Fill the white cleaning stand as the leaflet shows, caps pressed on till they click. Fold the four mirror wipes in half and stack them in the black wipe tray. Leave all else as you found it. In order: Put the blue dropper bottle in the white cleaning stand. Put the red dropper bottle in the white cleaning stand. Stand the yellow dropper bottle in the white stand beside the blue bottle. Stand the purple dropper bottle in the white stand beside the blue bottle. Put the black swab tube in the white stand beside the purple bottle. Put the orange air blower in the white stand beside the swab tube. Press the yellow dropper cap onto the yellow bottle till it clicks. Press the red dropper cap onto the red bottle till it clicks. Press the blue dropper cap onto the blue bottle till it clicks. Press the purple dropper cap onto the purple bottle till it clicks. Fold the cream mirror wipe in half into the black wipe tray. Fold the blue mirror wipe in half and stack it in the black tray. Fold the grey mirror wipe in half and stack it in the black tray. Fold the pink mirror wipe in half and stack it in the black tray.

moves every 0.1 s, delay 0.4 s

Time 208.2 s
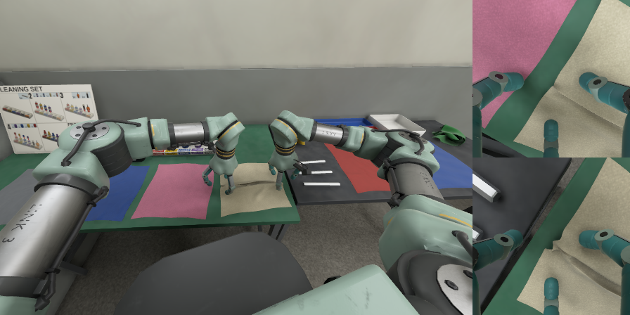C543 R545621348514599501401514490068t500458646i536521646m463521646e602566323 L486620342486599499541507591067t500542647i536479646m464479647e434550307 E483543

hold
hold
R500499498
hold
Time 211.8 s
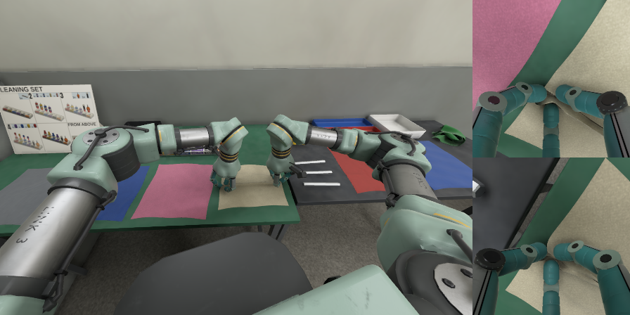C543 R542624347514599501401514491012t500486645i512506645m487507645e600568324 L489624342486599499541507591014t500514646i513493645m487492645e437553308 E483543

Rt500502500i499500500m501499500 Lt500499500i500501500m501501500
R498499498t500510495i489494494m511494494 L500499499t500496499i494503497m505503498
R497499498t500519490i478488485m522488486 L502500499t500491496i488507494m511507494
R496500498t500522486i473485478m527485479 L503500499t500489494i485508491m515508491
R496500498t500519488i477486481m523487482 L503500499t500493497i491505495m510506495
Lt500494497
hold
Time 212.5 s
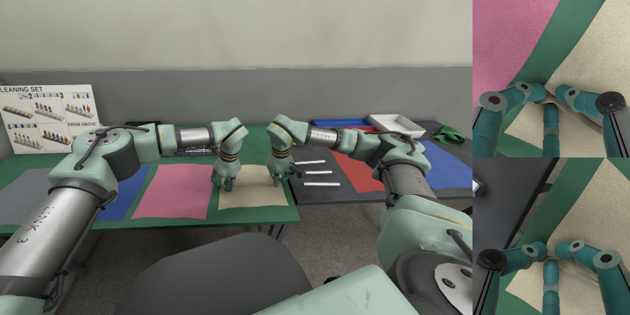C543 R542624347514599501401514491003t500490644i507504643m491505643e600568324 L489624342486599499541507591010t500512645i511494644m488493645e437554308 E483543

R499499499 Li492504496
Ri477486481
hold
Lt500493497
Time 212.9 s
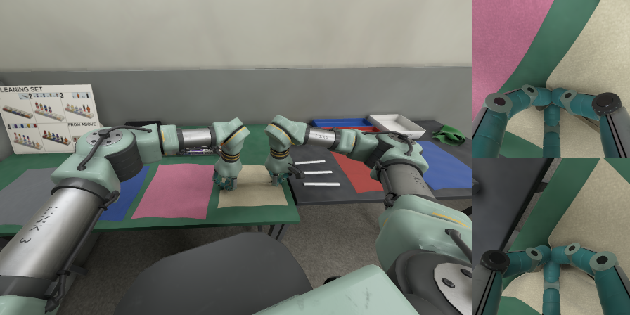C543 R541624347514599501401514491000t500491643i506504643m493504642e599568324 L490624342486599499541507591001t500508644i507497643m491496643e438554308 E483543

hold
Li492504495m510505495
Rt500519488 Lt500492496i490505494m511506494
Lt500493497i491505495m510505495
Rm522487482
Lt500491496i490505494m512506494
Lt500489494i486507492m515508491
Lt500486492i483508489m518510488
Lt500484490i481509486m521512485
Lt500481488i478511483m524514482
Lt500479486i476512480m526515479
hold
Lm526515479
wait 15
R499498499 L499498498
R499497499 L499497498
R499495499 L499495499
R500493499 L500493499t500484490i481509486m521512485
R500492499 L500492499t500490494i488505493m514508492
R500491499 L500491498t500492496i491503495m511506494
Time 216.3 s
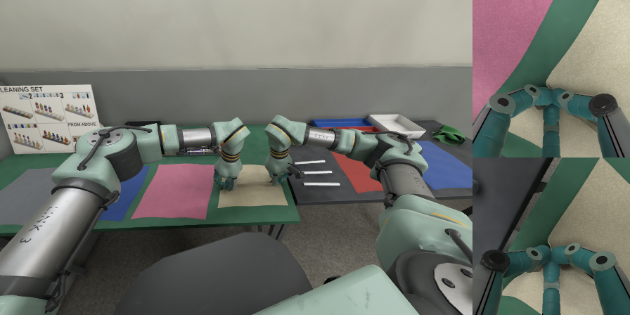C543 R541624347514599501401514491000t500491643i506504643m493504642e599568325 L490624342486599499541507591000t500507644i506498643m492495644e438553308 E483543

R499491498 L499491498
R499491498 L499491499
R499491499 L499491499i490504494m512507493
R500491499 L500491499
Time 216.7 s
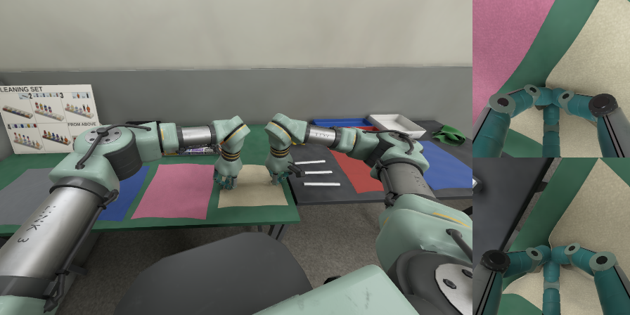C543 R541622347514599501401514491000t500492643i506504643m493504642e599567325 L490622342486599499541507591000t500507645i506498643m491495644e438552308 E483543

R500492499 L500491498
R500493498 L499492498
R499494499 L499494499
R499495499 L499495499
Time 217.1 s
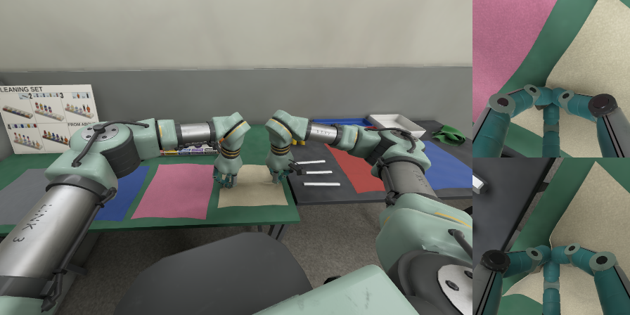C543 R541619347514599501401514491000t500492643i506504643m493504642e599566325 L490619342486599499541507591000t500507645i506498643m491495644e438550308 E483543

hold
hold
hold
R500497498 L499497499
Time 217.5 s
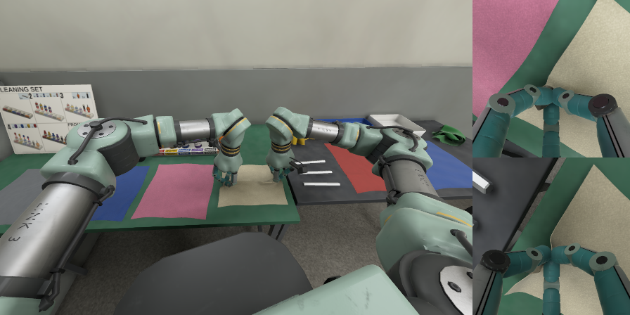C543 R541618347514599501401514491000t500492643i506504643m494504642e599564325 L490617342486599499541507591000t500507645i506498643m491495644e438549308 E483543

R499495498 L499495499
R499492499 L499493499
R499490499 L499491499
R500488499 L500488499500501500500
R500485498 L500485499
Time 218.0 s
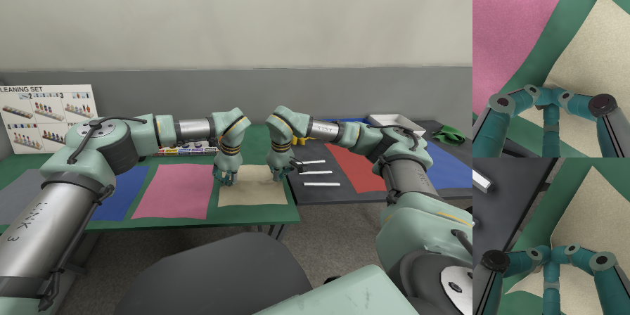C543 R541617347514599501401514491000t500492643i506504643m494504642e599564325 L490617342486599499541507591000t500507645i506498643m491495644e438548308 E483543

R500483498500501500500 L500483498
R499482498 L499482499
R499481498 L499481499
R499481498 L499481499
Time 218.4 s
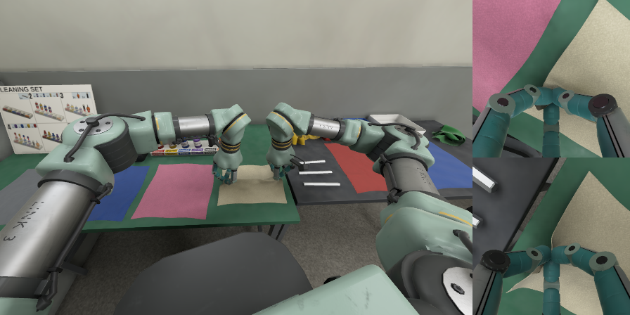C543 R541614347514599501401514491000t500492643i506504643m494504642e599562325 L490614343486599499542507591000t500507645i506498643m491495644e438546307 E483543

R499481499 L499481499
R500481499 L499481499500501500500
R500481499500501500500 L499481499
R500481498e499485501 L500481499e503494499
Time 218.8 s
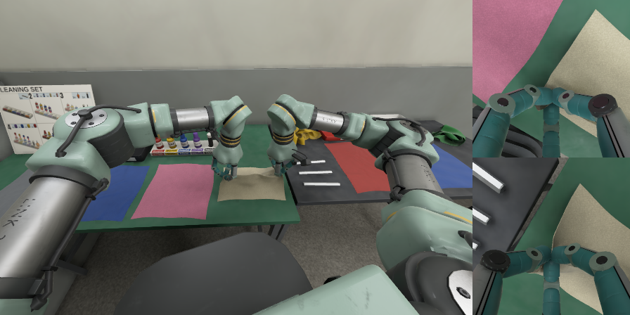C543 R541608347514599501401514491000t500492643i506504643m494504642e599558326 L490608343486599499542507591000t500507645i506498643m491495644e438541307 E483543

R499481498e499482500 L500481499e504492499
R499480498 L500481499e504490498
R499480498 L499480499
R499481498 L499481498500501500500
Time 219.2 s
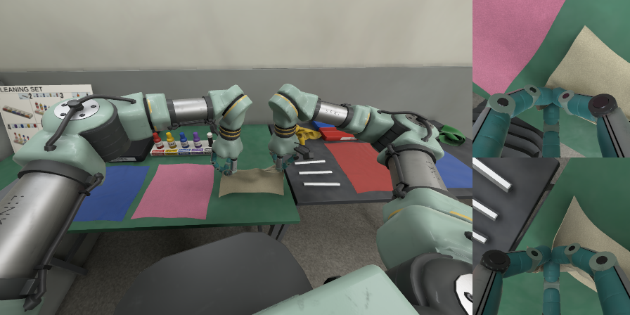C543 R541602347513599501401513492000t500492643i506504643m494504642e599554326 L490601343486599499543507590000t500507645i506498643m491495644e438537306 E483543

R500481498501501499500 L499481499
R500481499 L499481499
R499482498 L499482499
R499483498 L500483499
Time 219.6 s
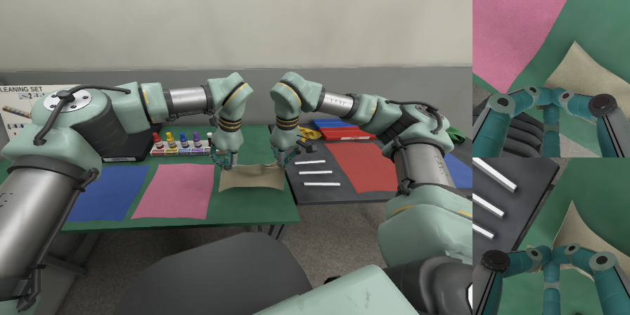C543 R541595347513599501401513492000t500492643i506504643m494504642e599548326 L490595343486599499543507590000t500507645i506498643m491495644e439533305 E483543

R499485498 L500486499
R500487498 L499488499
R500490499 L499490498
R499493499 L499493498
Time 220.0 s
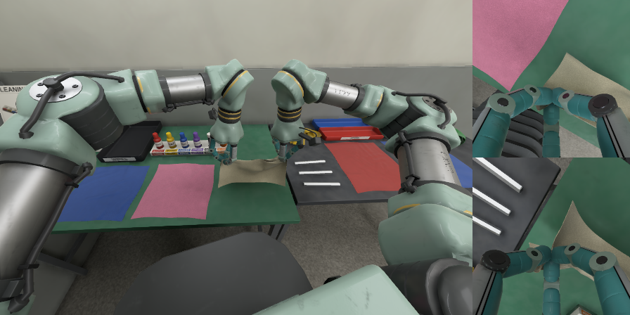C543 R541589347514599502401514493000t500492643i506504643m494504642e598544326 L490588343486599499544507590000t500507645i506498643m491495644e440528304 E483543

hold
R499497498
L499498499
hold
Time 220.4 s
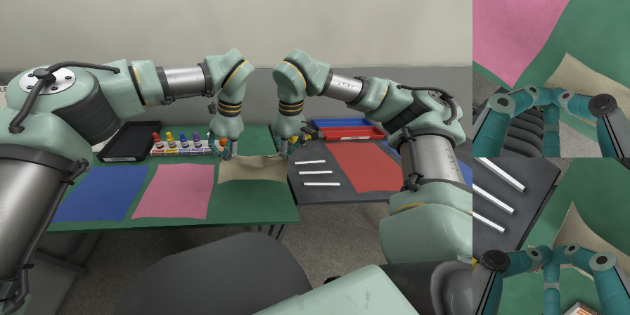C543 R541585347514599502401514493000t500492643i506504643m494504642e598542326 L490585343486599499544507590000t500507645i506498643m491495644e440526304 E483543

hold
hold
hold
hold
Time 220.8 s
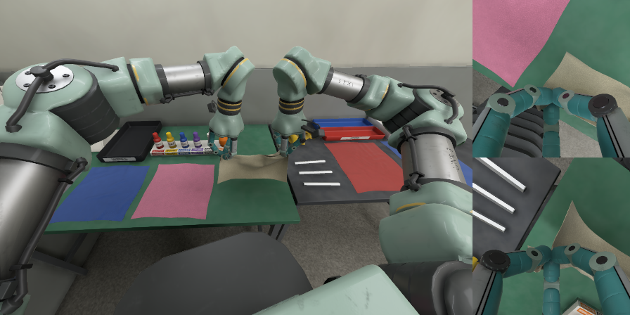C543 R541585346514599502401514493000t500492643i506504643m494504642e598541326 L490584343486599499544507590000t500507645i506498643m491495644e440526303 E483543

hold
hold
hold
hold
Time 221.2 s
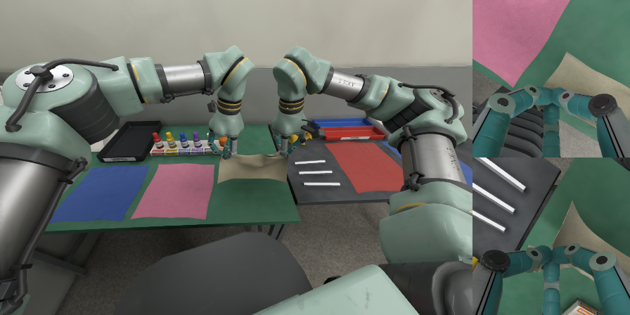C543 R541585346514599502401514493000t500492643i506504643m494504642e598541326 L490584343486599499544507590000t500507645i506498643m491495644e440526303 E483543

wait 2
B501501500
B503506500
R499499499 B506514499
R497499499500501500500 B509521499
B513529499
B516536499
R498498499 B519542498
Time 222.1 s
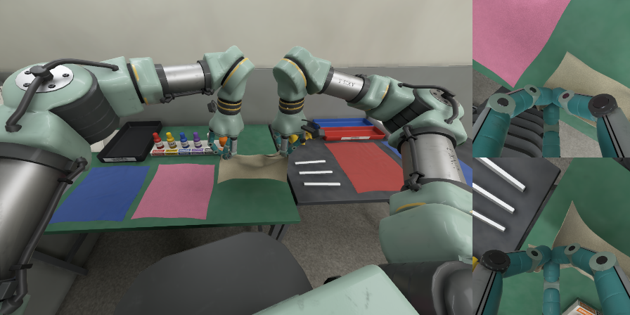C543 R540585347514599502401514493000t500492643i506504643m494504642e595541326 L489584343486599499544507590000t500507645i506498643m491495644e437526304 E483543

B521547498
B523552498
B525557498
B527560498
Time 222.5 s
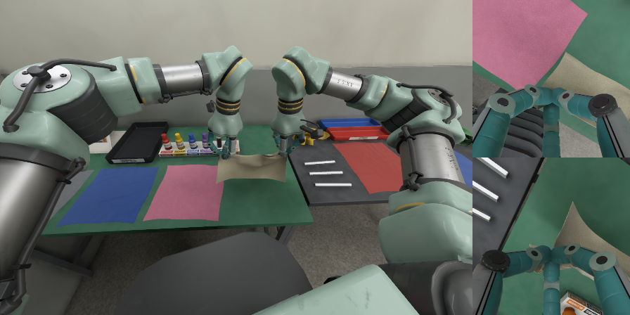C544 R534588345514599501401514494000t500492643i506504643m494504642e588545325 L483588342486599499544507590000t500507645i506498643m491495644e430530302 E483543

B528563498
B529565498
B529566498
B529565498
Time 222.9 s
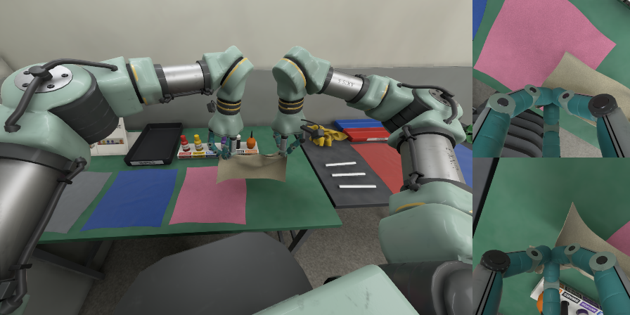C543 R534583348514599502401514493000t500492643i506504643m494504642e587540328 L483582344486599499543507590000t500507645i506498643m491495644e430524304 E483543

B529564497
B528563497
B527560498
B525556498
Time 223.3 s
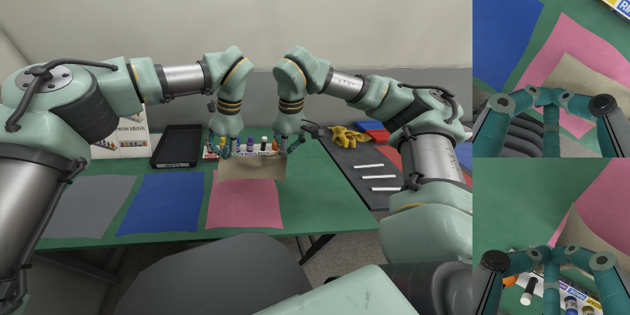C543 R532583347514599501401514495000t500492643i506504643m494504642e586540326 L482583344486599499544507590000t500507645i506498643m491495644e428525305 E483543

B523551498
B521546498
B518541499
B515535499
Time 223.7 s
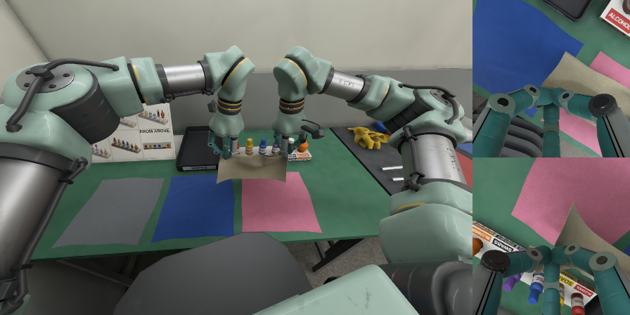C543 R535583344514599501401514495000t500492643i506504643m494504642e589540322 L485583341486599499544507589000t500507645i506498643m491495644e432524302 E483543

B512527499
B509520499
B506513500
hold
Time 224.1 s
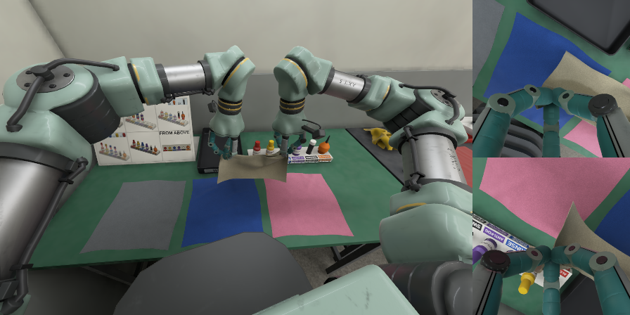C544 R536587347514599501401514494000t500492643i506504643m494504642e592544325 L485586343486599499544507590000t500507645i506498643m491495644e434528304 E483543

hold
hold
hold
hold
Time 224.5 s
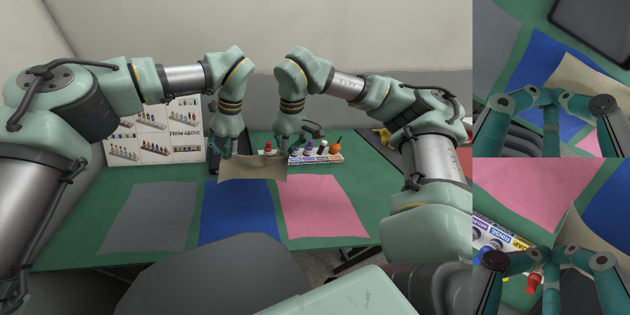C544 R539585346514599502401514493000t500492643i506504643m494504642e597542326 L489585342486599499542507590000t500507645i506498643m491495644e440527302 E483543

hold
hold
hold
hold
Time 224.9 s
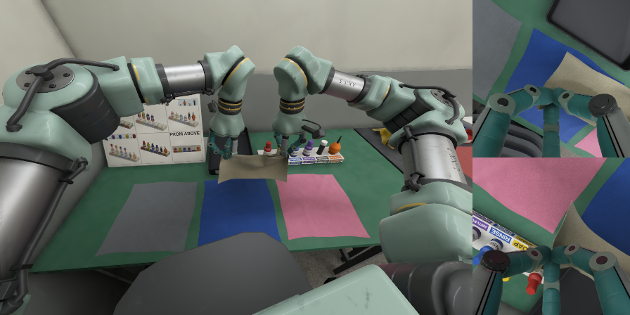C544 R541584347514599502401514493000t500492643i506504643m494504642e598541327 L491584343486599499543507590000t500507645i506498643m491495644e441526303 E483543

hold
hold
hold
hold
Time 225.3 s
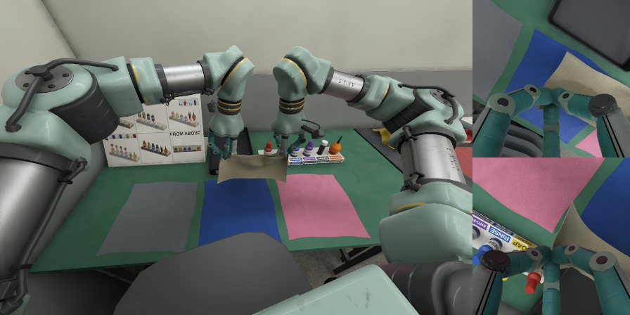C544 R540585346514599502401514493000t500492643i506504643m494504642e597542326 L489585342486599499542507590000t500507645i506498643m491495644e440527301 E483543

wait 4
R498498500500499500500 L498498497500499500500
R496498501500497500500 L496498495501497500500
R493498503501495500500 L493498493501495499500
R491498504501493500500 L491498492501493498500
R488497506501490501500 L489498489501490498500
R485497508501488501500 L487498487502488498500
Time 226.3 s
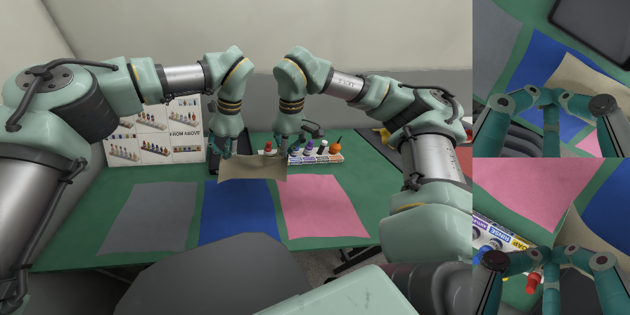C544 R541584347514599502401514492000t500492643i506504643m494504642e598541327 L490584343486599499542507590000t500507645i506498643m491495644e441526303 E483543

R483497509502486501500 L486498485502487498500
R482497510502485501500 L485497485502486498500
R481497510502485501500 L486497485501485498500
R481497511502485501500 L487497485501484498500
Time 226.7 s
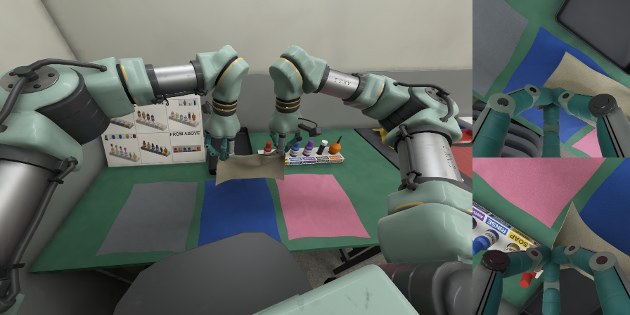C544 R538584350513599504402513483000t500492643i506504643m494504642e595541329 L488584340488599499533505594000t500507645i506498643m491495644e434526302 E483543

R481497511502485501500 L490497484501485497500
R481497511502484500500 L491497485501485497500
R482497510502484500500 L493498485501485497500
R482497510503484500500 L494498486501484498500
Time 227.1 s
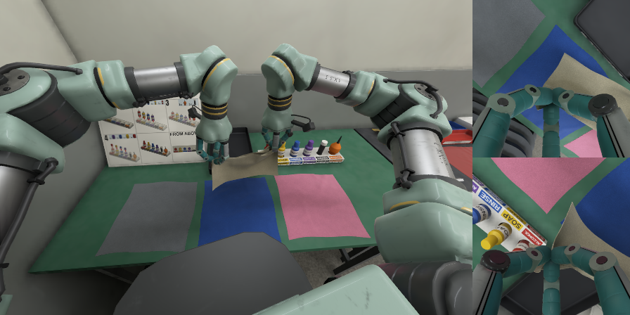C544 R531584354511599508407513466000t500492643i506504643m494504642e590540331 L483583336491600499516502599000t500507645i506498643m491495644e426527301 E483543

R483497509503485501500 L496498486501484498500
R484498509503485501500 L499498487501485497500
R485498509502485500500 L501498487501485497500
R486498509502485500500 L503498488500485497500
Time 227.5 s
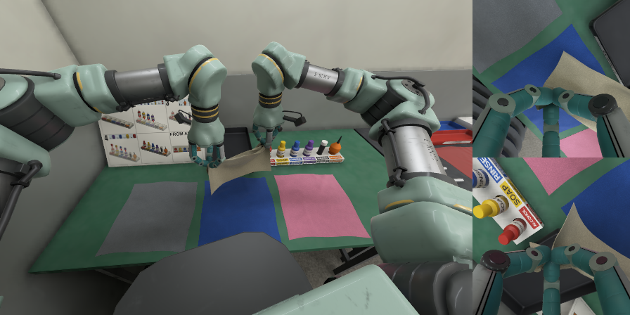C544 R523584357508599512415513448000t500492643i506505643m494504642e584539332 L479584329494600500497500600000t500507645i506498643m491495644e419530298 E483543

R487498509503485500500 L505499488500485497500
R488498509503484500500 L507499489500485497500
R488499510503484500500 L509499491501484497500
R487498512503483499500 L511499494501483497500e506512505
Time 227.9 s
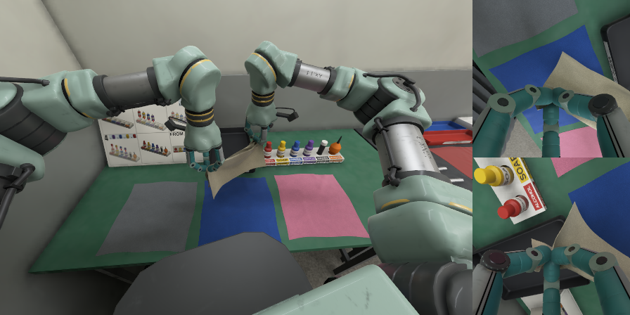C544 R518584361505599516426514434000t500492643i505505643m494504642e581539333 L479583325497600500478499598000t500507645i506498643m491495644e416532298 E483543

R486498515503482499500 L513499497501482497500e508514506
R485498518504481499500 L514499500501482497500e510512506
R485499520504481499500 L514499504501481497500
R485499521504481499500 L515499507501481497500
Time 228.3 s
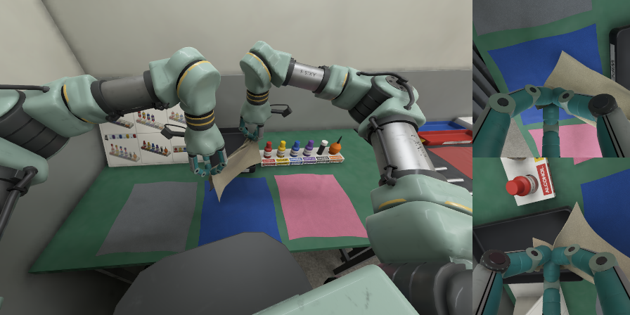C544 R514584365502598519440517421000t500491643i505505642m494504642e578538334 L482583322501600500460500591000t500507645i506498643m491495644e416535299 E483543

R484499522504481499500 L516499510501481497500
R484498523504482499500 L516499512501481496500
R484498523504483499500 L515499515502482496500
R485498524504484499500 L514499518502483496500
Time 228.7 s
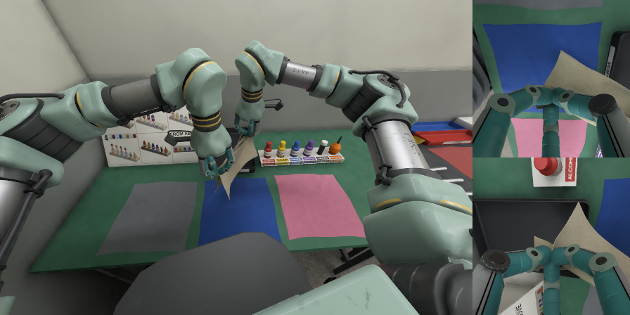C544 R508584372498597523460521411000t500491643i505505642m494504642e574538335 L487583323504600502440501580000t500507645i506498643m491494644e420539301 E483543

R487498524505485500500 L513499520502485496500
R489498524505486500500 L513499521502486496500
R491498524505488500500 L511499522502488496500
R492498524505490500500 L510499523502490496500
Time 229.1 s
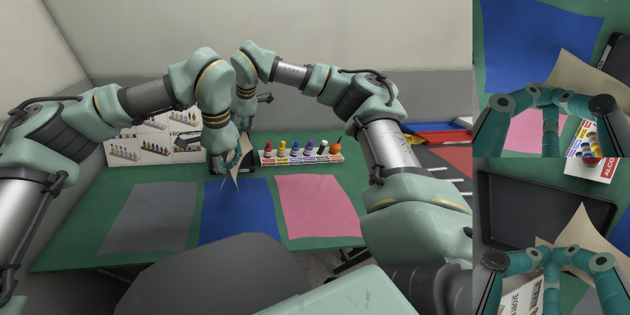C544 R503583380494596526481525405000t500491643i505505642m494504642e569538336 L493583328508600505423503564000t500507645i506499643m491494644e425541302 E483543

R495499524505493501500 L507498524503493496500
R497499524505495501500 L506498525503495496500
R502499525505497502500 L507499526504497496500
R506499527506497502500 L510500528504497496500
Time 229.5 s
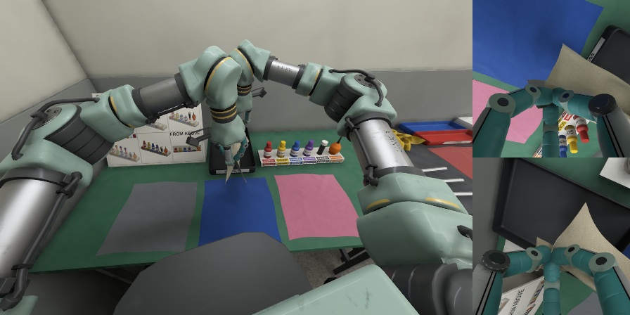C544 R499583389490595530497530405000t500491643i505505642m494504642e565539337 L497584336511599508414505551000t500507645i506499643m491494644e430543304 E483543

R511499530506498502500 L514500531504498496500
R515500533506498501500 L517500533504498496500
R517500533506499501500 L518500533504499496500t500490494i488505493m513509492
R517500532506499502500 L518501532505499496500t500487493i485506491m516510490
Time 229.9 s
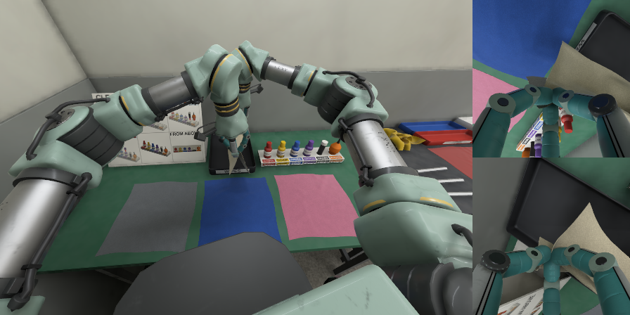C544 R498584399486593534502535406000t500491643i504505642m494504642e563541338 L500584346515598512411508545000t500507645i506499643m491494644e434544304 E483543

R515499528505500502500 L516500528504499496500t500485491i482508488m519512487
R514499524504500501500 L513500524504499497500t500483489i479510485m522514484
R510499517503500500500 L510499518t500480487i477511482m525515481
R507499512503500500500 L507499512503500499500t500478485i474512479m527516478
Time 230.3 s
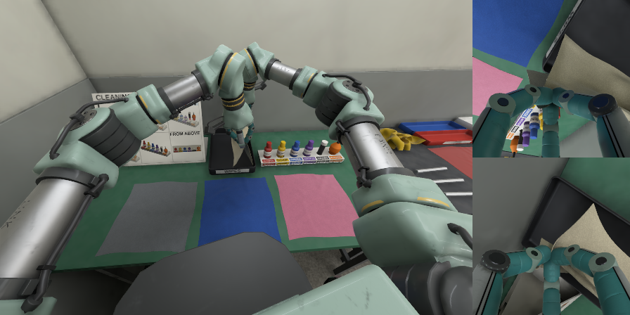C544 R503584411484590540504541409000t500491644i504505642m494504642e562543338 L506584358519597517411510544000t500507645i506499643m491494644e443545305 E483543

R503499506 L504499505502500499500t500483489i480509485m521513484
Lt500487492i485506490m516510489
L499499499t500491495i489504494m511508493
hold
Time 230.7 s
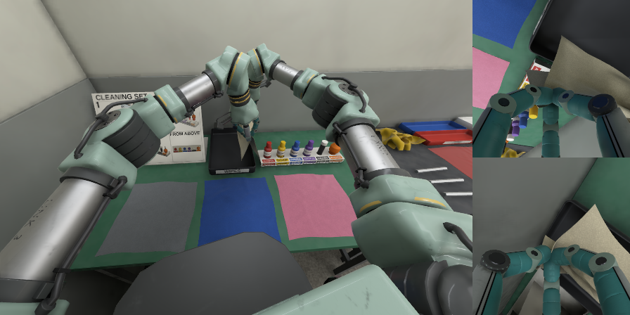C544 R509583421482588544503545411000t500491644i504505642m494504642e562543339 L512584369522595520411511544000t500507645i506499643m492495644e452544307 E483543

hold
hold
R500498498500500500500
R500497497
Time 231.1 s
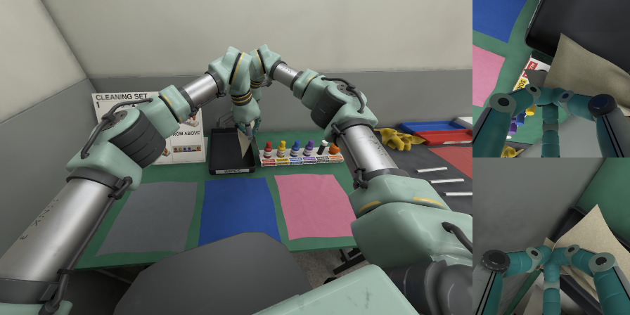C544 R510583423482587545503546411000t500491644i504505642m494504642e562543339 L513584370523595521411511544000t500507645i507499643m492494645e453544307 E483543

hold
hold
hold
hold
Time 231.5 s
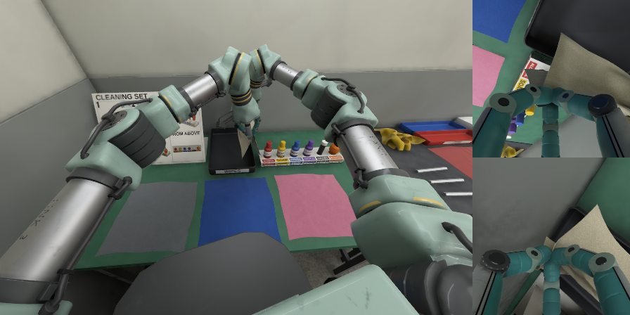C544 R510583423482588545503546411000t500491644i504505642m494504642e562543339 L513584370523595521411511544000t500507645i507499644m492494645e453544307 E483543

hold
hold
R501499498 L501498498
R503499497 L502498498
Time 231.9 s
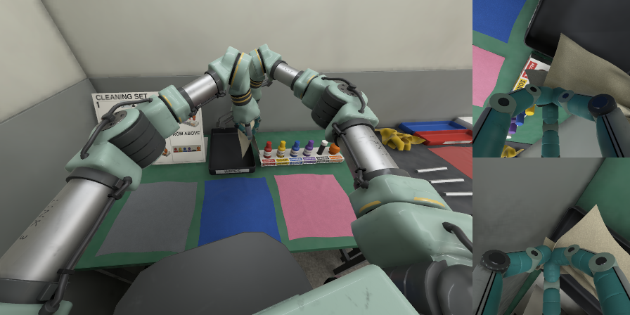C544 R510583422482588545503546411000t500491644i504505642m494504642e562543339 L513584370523595521411511544000t500507645i507499644m492494645e453544307 E483543

R506499497500501501500 L505499497500501500500
R509499497499502501500 L506499496500502500500
R512500497499502501500 L508500496501503501500
R515500496499503501500 L508501496501503501500
R516502496500503502500 L509502497501503501500
R517503496500503502500 L509503497500503500500
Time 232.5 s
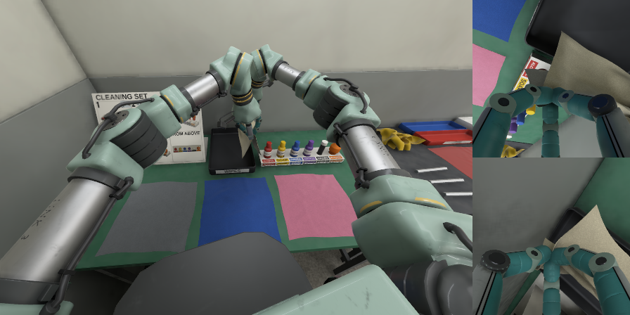C544 R510584421482588545502546411000t500491644i504505642m494504642e562545338 L513585368523595521411511545000t500507645i507499644m492494645e453545305 E483543

R516504497500503502500 L510505496500503500500
R515504497499503501500 L509506497500503501500
R515506498499503501500 L508507497501504501500
R515509498499503501500 L507508498501504501500
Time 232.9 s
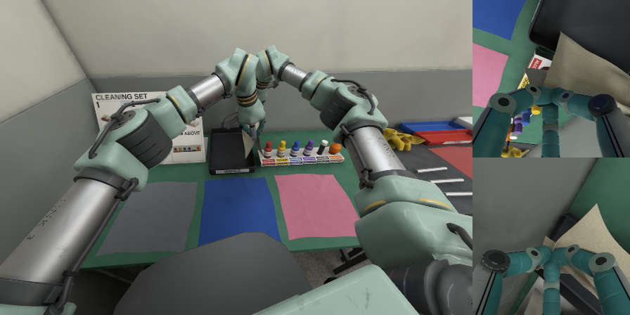C544 R518585422482588545497545411000t500491644i504505642m494504642e569545338 L518585369523595521413510549000t500507645i507499644m492494645e457544307 E483543

R514512498500503502500 L506511498501504500500
R512513498500503502500 L506513498500503500500
R508512498 L503513498
R502510498 L500510498
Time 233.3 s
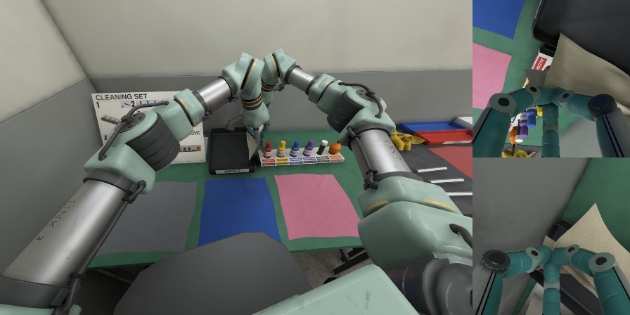C544 R523587421482588544493544410000t500491644i504505642m494504642e574546337 L521588369523595520415509553000t500507645i507499644m492494645e460545306 E483543

R496507497 L496507498500500500500
R491505497500499499500 L492506498
R486504497 L489505497499499500500
R483504498500498499500 L486504497498498500500
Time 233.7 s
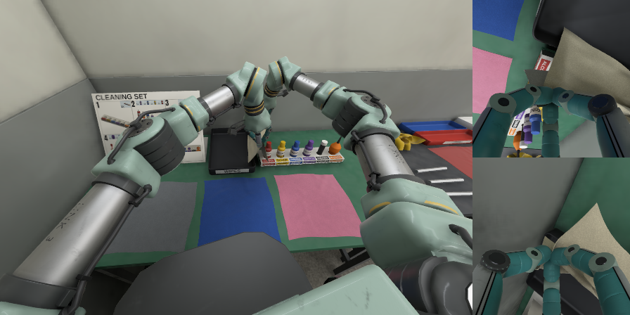C544 R527592421482588545490544411000t500491644i504505642m494504642e577550337 L523593369523595519417509555000t500507645i507499644m492494645e461548307 E483543

R480504498501498499500 L484503497498497500500
R479504497501498499500 L483503497
R477503496501498499500 L481503497499497501500
R476503496501497499500 L481504496
